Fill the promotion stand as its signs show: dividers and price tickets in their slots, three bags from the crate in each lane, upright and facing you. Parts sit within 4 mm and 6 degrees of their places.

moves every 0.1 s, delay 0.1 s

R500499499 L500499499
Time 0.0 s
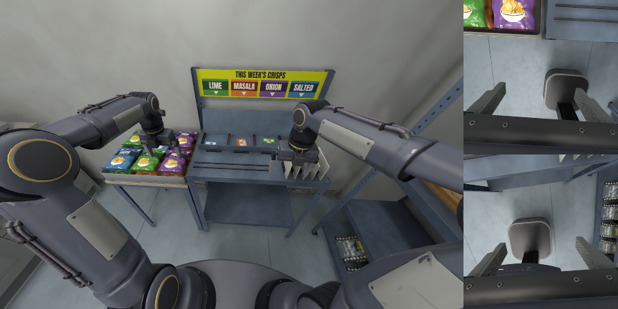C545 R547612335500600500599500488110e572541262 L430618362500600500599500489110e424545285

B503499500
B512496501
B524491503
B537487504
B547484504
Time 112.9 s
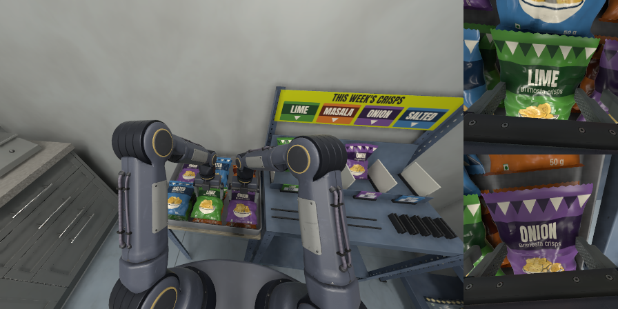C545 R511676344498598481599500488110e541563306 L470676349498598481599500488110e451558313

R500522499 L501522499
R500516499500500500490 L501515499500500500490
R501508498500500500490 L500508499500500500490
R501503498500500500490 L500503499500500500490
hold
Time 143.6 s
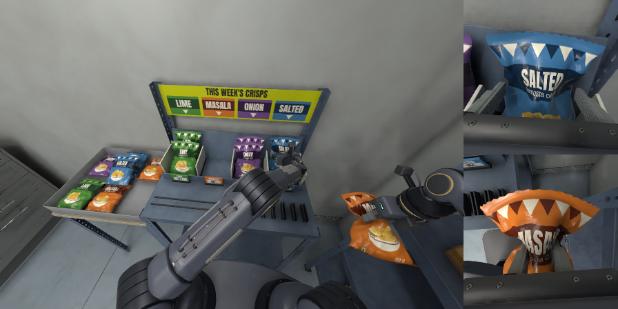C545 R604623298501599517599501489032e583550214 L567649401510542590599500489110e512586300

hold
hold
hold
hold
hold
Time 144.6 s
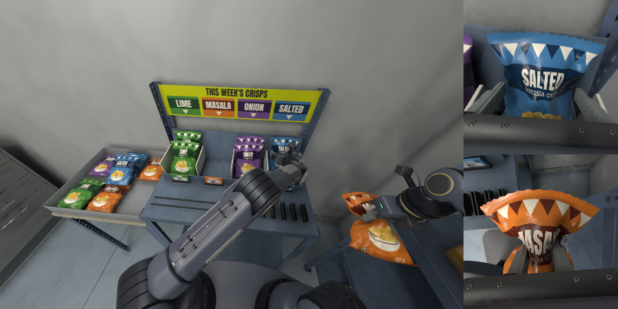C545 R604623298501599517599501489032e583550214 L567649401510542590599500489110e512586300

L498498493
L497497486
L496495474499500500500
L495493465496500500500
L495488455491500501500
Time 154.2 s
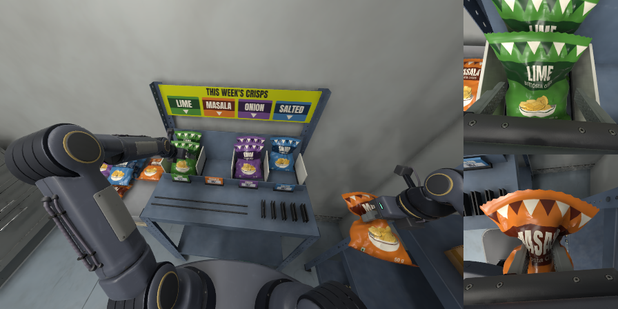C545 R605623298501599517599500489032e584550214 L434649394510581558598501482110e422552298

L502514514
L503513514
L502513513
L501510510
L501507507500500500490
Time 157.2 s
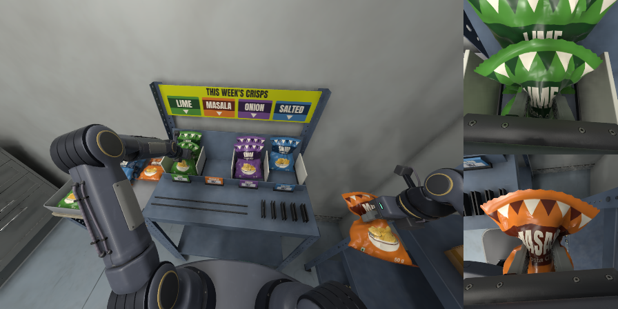C545 R605623298501599517599500489032e584550214 L435658403509580559598502482033e423559310

R476486511503500499500 L500489499
R462477517504500499500 L500479499
R451471522505500500500 L500469499
R446469526505500500500 L500460498
R443470528506500500500 L499455496500500500507
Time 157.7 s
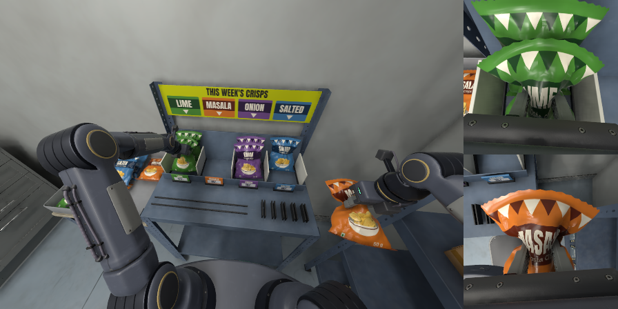C545 R587613307503597523599500488032e584550215 L435648403510580559598502482032e423556306

R441476528506500500500 L498456490
R440484528506500500500 L498462481
R439492529506500500500 L496473464499498499500
R437496530506499500500 L494483447498497499500
R438498530506499500500 L493492435496496500500
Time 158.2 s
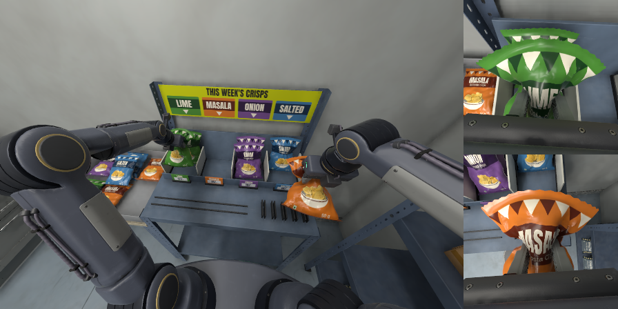C545 R556604323504595532599500488032e583545229 L434630392509581559599501483032e423547290

R438499530506500500500 L493496429494496500500
R438499530506500500500 L495499426489497501500
R436499531506500500500 L496500423483498501500
R438501531506500500500e464495543 L497500424478499502500
R439504530506500500500e459498540 L498500426476500502500
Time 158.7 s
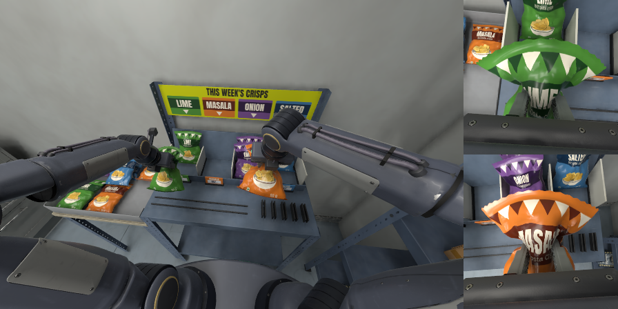C545 R524604339505591541599500488032e572539253 L431628355505590544599500489032e420541262

R441511529507499500500 L499500436479501502500
R444520528507499499500 L500499452484501502500
R447529527506500500500 L500499474491500501500
R449535527506500500500 L501499490496500501500
R453536528507500500500 L501500498
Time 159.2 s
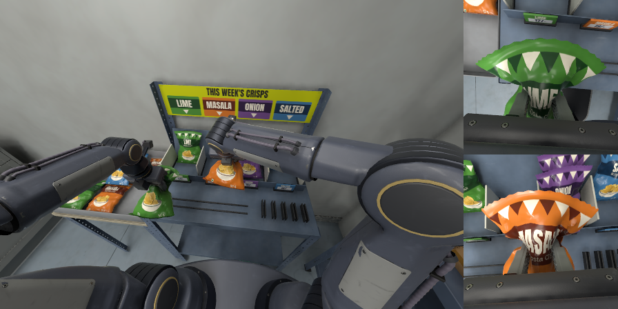C545 R493614354506586550599500488032e549541273 L430628331502598518599500489032e419542248

R457534531509500499500
R469525540513500499500
R483515551517499498500
R498506564522499498500
R508500571525500498500
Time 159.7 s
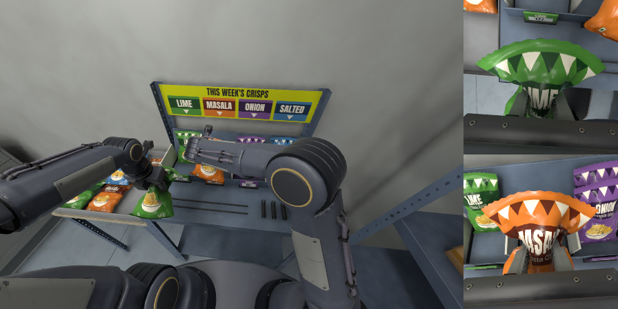C545 R476627376508574567599500489032e525550286 L430628331502598517599500488032e419542248

R512498569524500498500
R512501562522500497500
R510512545517500498500
R507523529512500498500
R505530514e480526510
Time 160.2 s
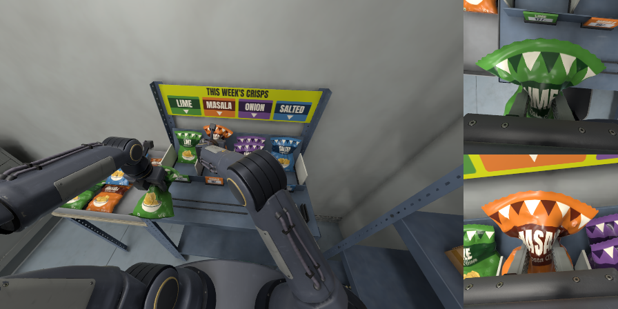C545 R480632405510545589599501488032e509564294 L430628331502598517599500488032e419542248

R505533507e486523510
R505528509e492520511
R504519512e496518512
R503511512e500514512
R503509509
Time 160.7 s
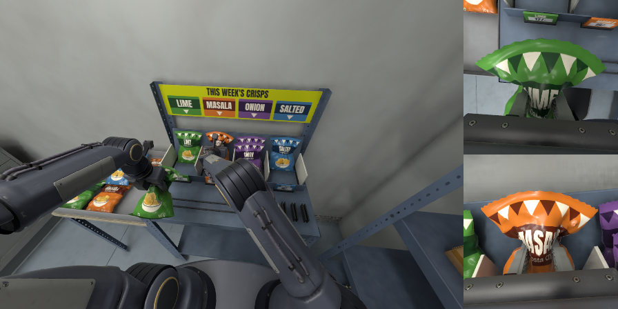C545 R481646412511543590599500488032e502576299 L430628331502598518599500488032e419542248

R502507505
R501506501
R500503496
R500501492500500500540
R500500492500500500540
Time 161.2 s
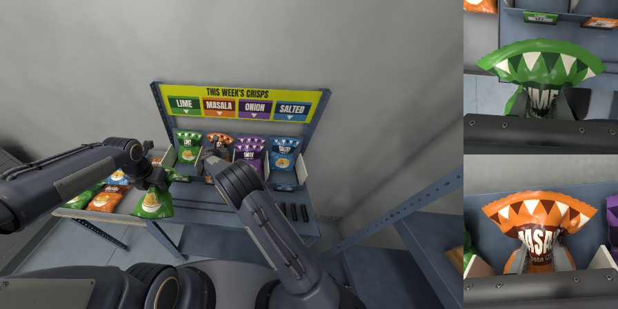C545 R481649413511543590599500488032e501580301 L430628331502598517599500488032e419542248

R501499493501500500540
R501499494500500500540
R501499495500500500540
R500499497500500501540
R501499498500500501538
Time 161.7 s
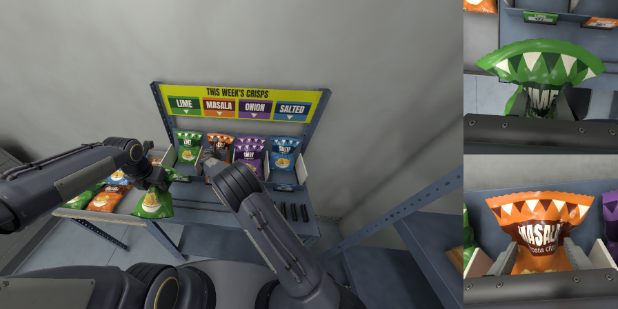C545 R481650410511542590599500488072e500578299 L430628331502598517599500488032e419542248

R501499499500500500500
hold
hold
hold
hold
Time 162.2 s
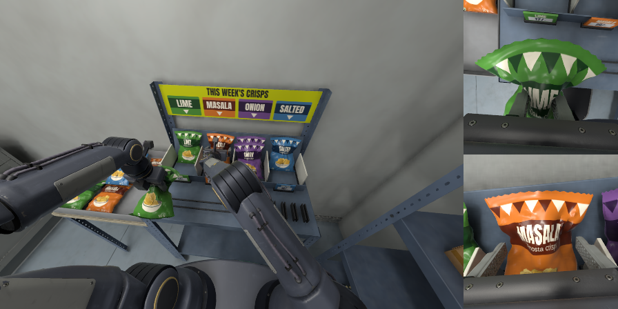C545 R481650410510543590599500488110e500578299 L430628331502598517599500488032e419542248

hold
R502499499
R503499499 L502499498
hold
hold
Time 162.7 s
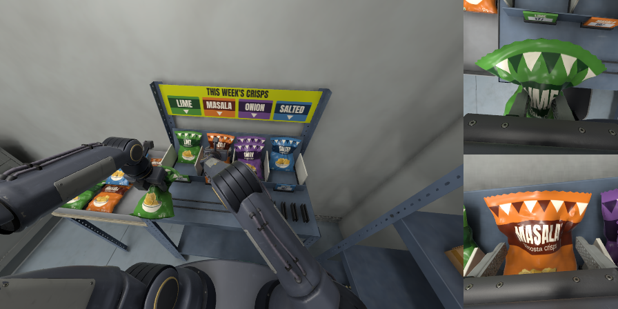C545 R481650410511543590599500488110e500578299 L430628331502598517599500488032e419542248

hold
hold
hold
hold
R500498493 L502504509501500500500
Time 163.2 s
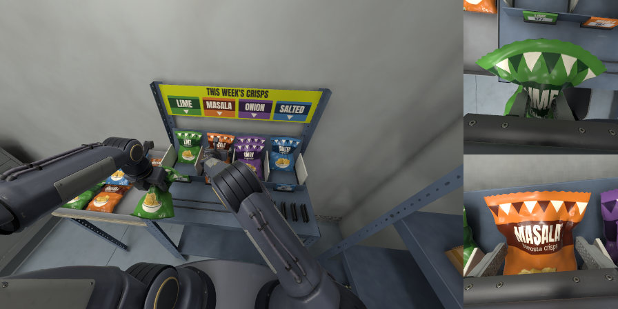C545 R482650410510543590599500488110e500578299 L430628331502598517599500488032e419542248

R500497485 L503510521503500499500
R498495474499500500500 L505516534504500499500
R498493465497500500500 L505518539505500500500
R496488455492500501500 L505516536505500500500
R495482447486500502500 L504513528505500500500
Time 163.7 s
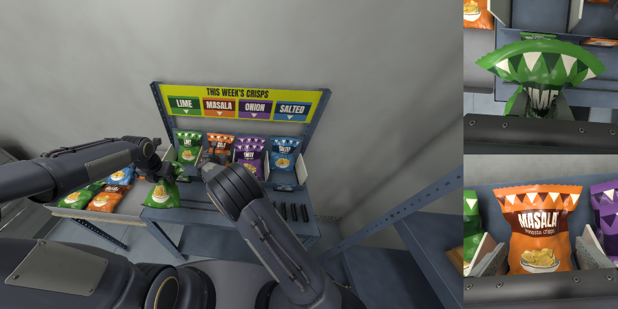C545 R480648399510545589599500489110e499572293 L432635345503597522599500488032e421541261

R495474443480501502500 L502506514
R495467442476500502500 L501501504
R500465444475500503500
R509468447476500503500
R527478454479500502500
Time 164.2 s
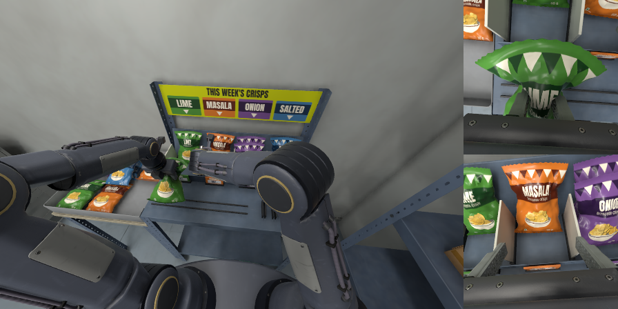C545 R478633371507574567599501488110e520552285 L433638351503597526599500488032e422541269

R545488460483500501500
R559497467487500501500
R565500470489500501500 L501499499
R568502471490500501500
R568502471490500501500
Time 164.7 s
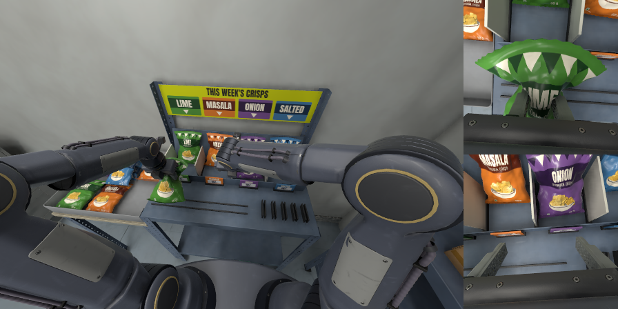C545 R504629352505589546599500489110e547542276 L433638351503597526599500488032e422541269

R568503471490500501500
R568503471490501501500
R569502471491501501500
R567502471491500501500
R566502471490500501500
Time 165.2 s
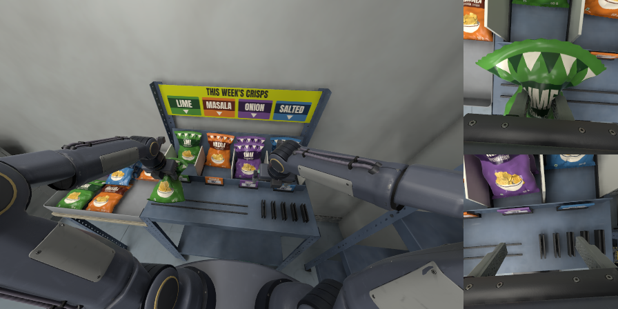C545 R538631337503595530599501489110e569540260 L433638351503597526599500488032e421541269

R563502473491500500500
R551501478493500500500
R539501483494500500500
R521500491
R508500496
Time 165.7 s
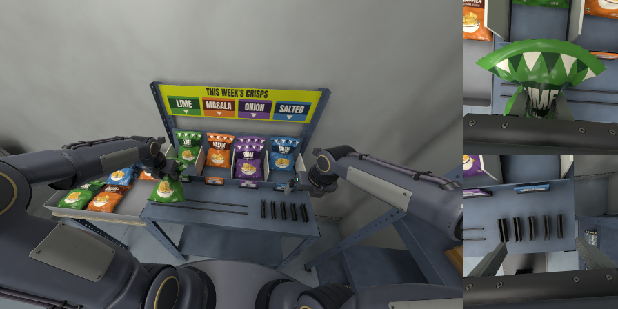C545 R565632326501598518599501489110e577541246 L433638351503597526599500488032e421541269

hold
hold
hold
hold
R499499499
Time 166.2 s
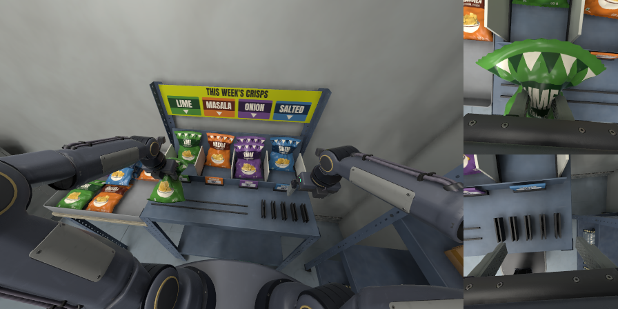C545 R566632325502598517599500489110e577541245 L433638351503597526599500488032e421541269

R498499500 L499499499
hold
R500500499
hold
hold
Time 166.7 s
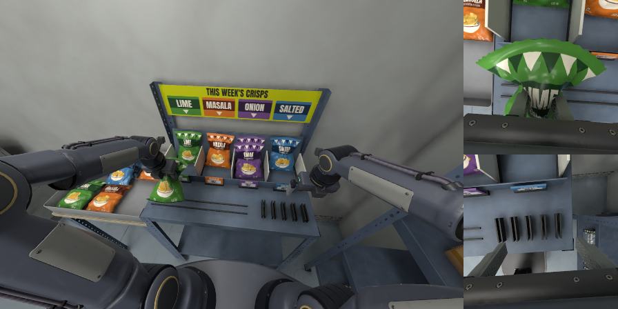C545 R565632325502598517599500489110e577541246 L432638351503597526599500488032e421541269

hold
hold
hold
hold
B500501500
B500506500
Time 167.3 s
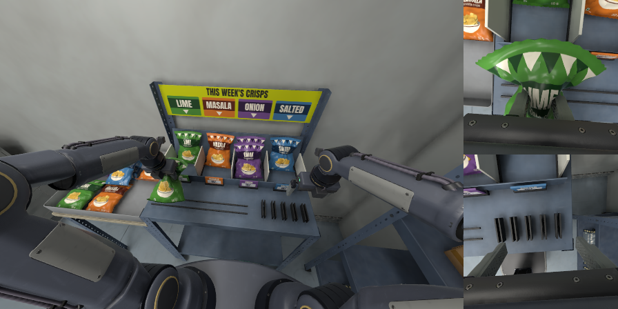C545 R565632325502598517599500489110e577541246 L432638351503597526599500488032e421541269

B500515500
B500526500
B500535500
B500543500
B501551500
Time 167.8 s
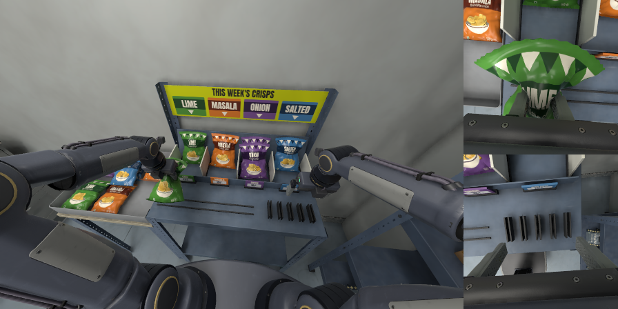C545 R565632325501598517599500489110e577541246 L432638351503597526599500488032e421541269

B501557500
B500564500
B500567500
B500570500
L500499499 B501571500
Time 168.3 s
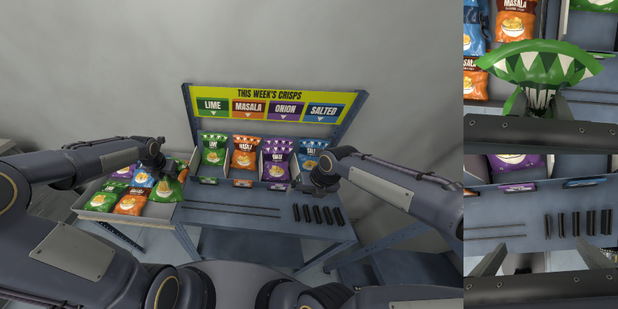C545 R565632325502598517599500489110e577541246 L432638351503597526599500488032e421541269

B501572500
B501570500
B500567500
B500565500
B500559500
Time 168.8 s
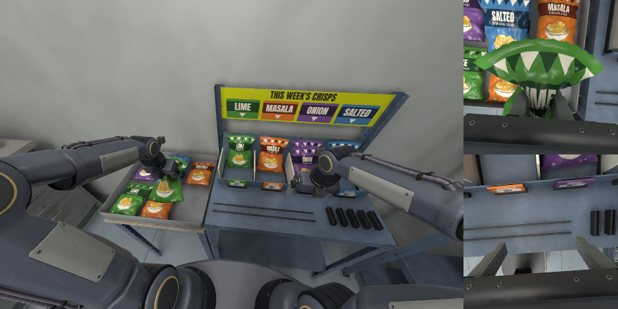C545 R565632325502598517599500489110e577541245 L432638351503597526599500488032e421541269

B500552500
B500544500
B500535500
B500527500
B500517500
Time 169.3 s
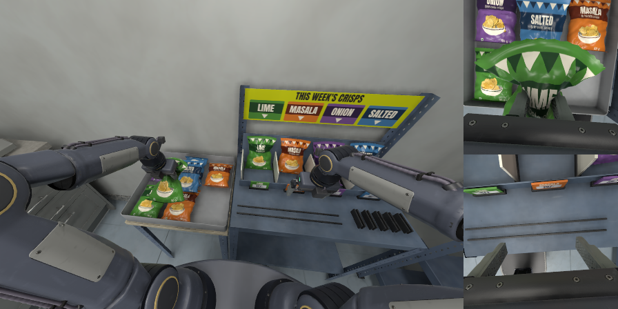C545 R566632325502598517599500489110e576541246 L433638351503597526599500488032e420541269

hold
hold
hold
B500501500
hold
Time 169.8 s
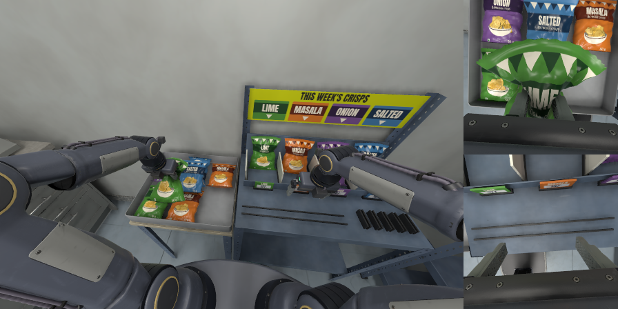C545 R565632325502598517599500489110e577541246 L432638351503597526599500488032e421541269

hold
hold
hold
hold
hold
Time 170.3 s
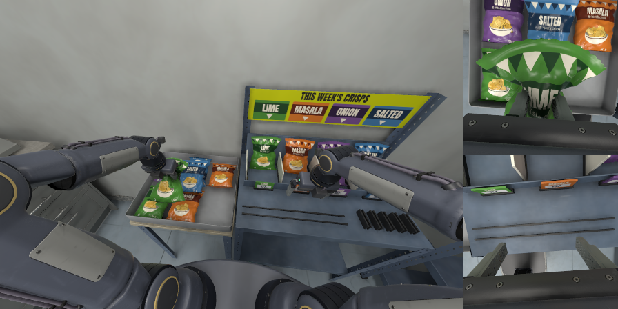C545 R565632325502598517599500489110e577541246 L432638351503597526599500488032e421541269

hold
hold
hold
hold
R509497492 L514496500501500500500
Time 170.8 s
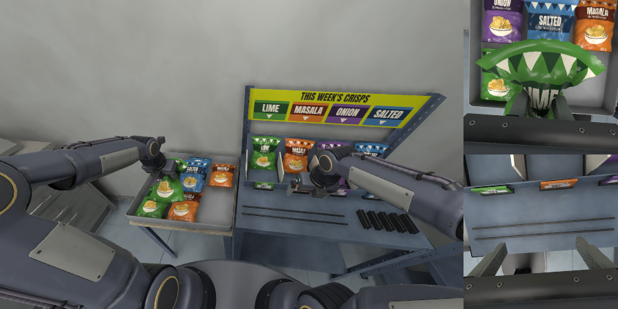C545 R565632325502598517599500489110e577541246 L432638351503597526599500488032e421541269

R520495485 L529492501503500500500
R532493478 L547488501505500500500
R537492474 L558486502506500499500
R535493476 L565487503506500499500
R527495481 L566490503506500499500
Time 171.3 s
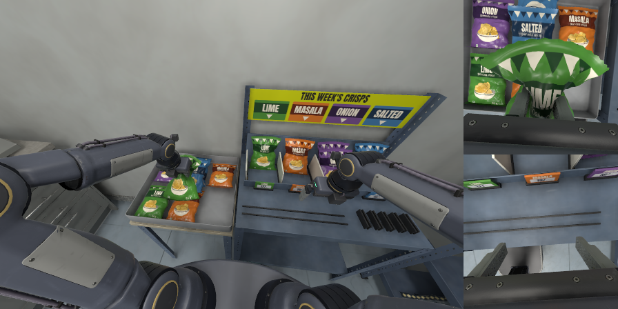C545 R577629318501598518599501489110e578542235 L450634352503595532599501488032e423541270

R515497490 L568494504507500499500
R505498496 L569497504507500498500
L567498504506500498500
L568498503506500499500
L568498503507500499500
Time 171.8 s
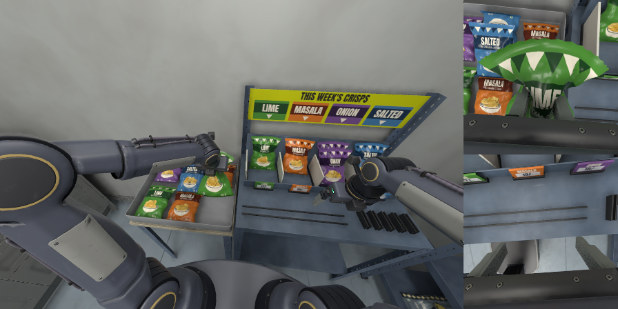C545 R584628313502598517599500489110e578543229 L484631354504591542599500488032e433541280

L566497503507500499500
L565496503507500499500
L567495503507500499500
L563494506508500498500
L555493511510500498500
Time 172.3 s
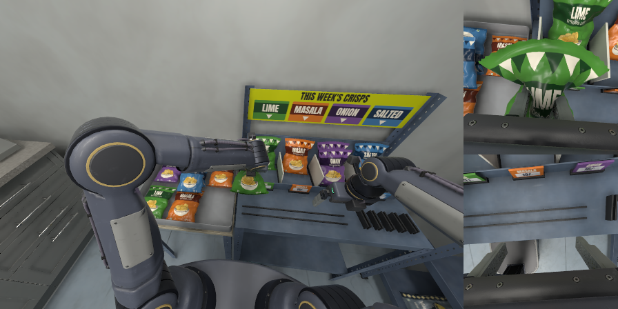C545 R584628313502598517599500489110e578543229 L520630356505585552599501489032e457543290

L541494523516500498500
L526495534522500497500
L512495542526500497500
L506495547528500497500
L502497546528501497500e538517496
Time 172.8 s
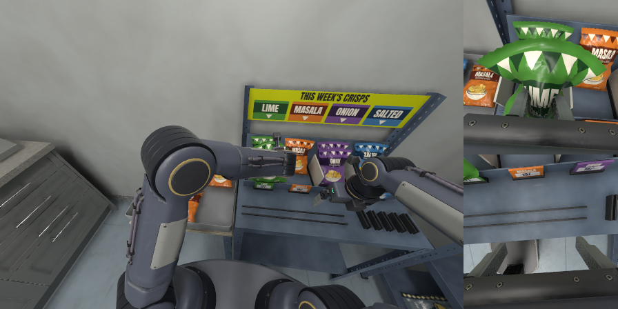C545 R583628313502598517599500489110e578543229 L540628369508565575599500489032e478548290

L501501542526501497500
L500512529519501498500
L499523518512500499500
L497532509506500499500
L497536505
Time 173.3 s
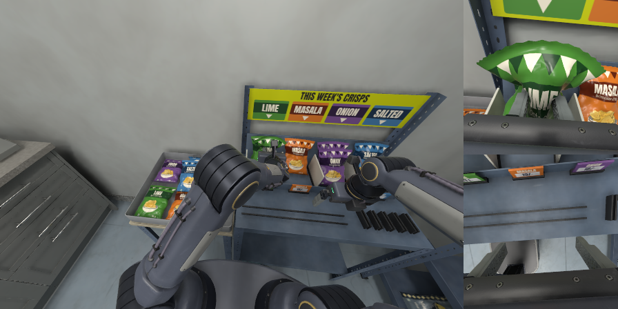C545 R583628313502598517599500489110e578543229 L542632387511533594599500488032e496559291

L498531506
L499523509
L500515510
L499511509
L499509505
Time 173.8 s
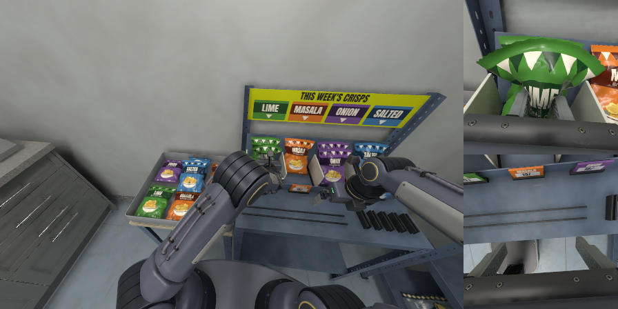C545 R583628313502598517599500489110e578543229 L542646392511531595599500489032e502569298

L498508501
L498504494504500500500
L497500489507500499540
L497498487508500499540e512505491
L498498489507500499540e511505491
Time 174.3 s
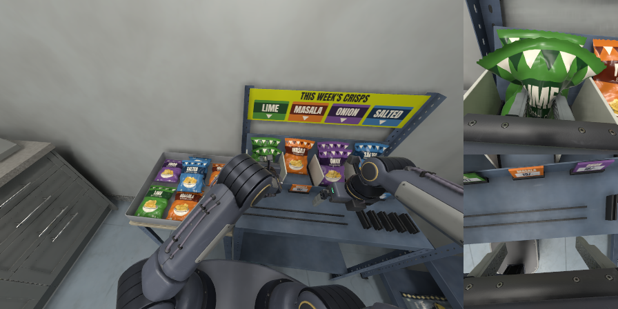C545 R583628313502598517599500489110e578543229 L542649391511526596599500488033e504572298

L498499491505500500540e507503494
L498499493502500500540
L498498496500500500540
L499499498500500500540
L499499499500499500536
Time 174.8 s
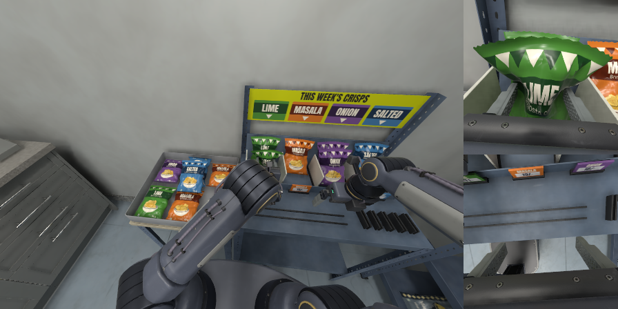C545 R583628313502598517599500489110e578543229 L541649387512519597599500488074e507573295

hold
hold
hold
hold
hold
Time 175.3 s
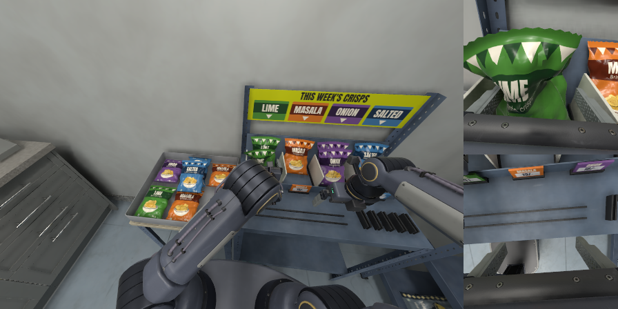C545 R583628313502598517599500489110e578543229 L541649387511520597599500489110e507573295

L498499500
hold
hold
hold
hold
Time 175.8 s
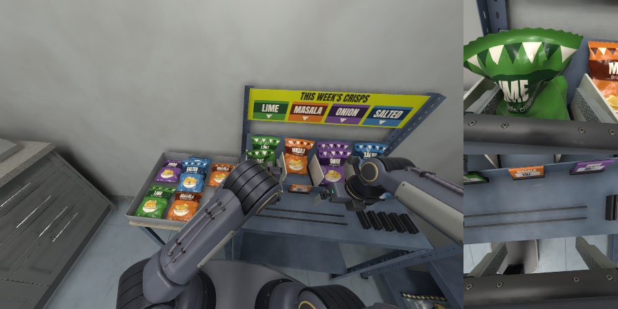C545 R583628313502598517599500489110e578543229 L541649387511520597599500489110e507573295

L498498494
L497498487
L497496477499500500500
L496494468497500500500
L495491461493500500500
